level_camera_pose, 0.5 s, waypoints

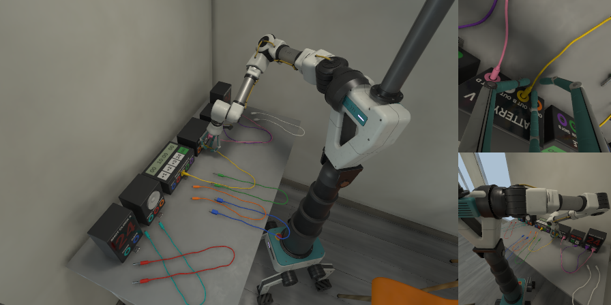R -70 990 964, -20 98 9, -31 2 -95, 25, tips 0 -19 199, 17 10 200, -16 9 200. Base. Camera 1029, 3 73 68, 100 -4 0
R483748491480598509469502405025t500500500i500500500m500500500 B500500500

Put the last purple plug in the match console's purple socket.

R486741493480597511459502409024m499500500
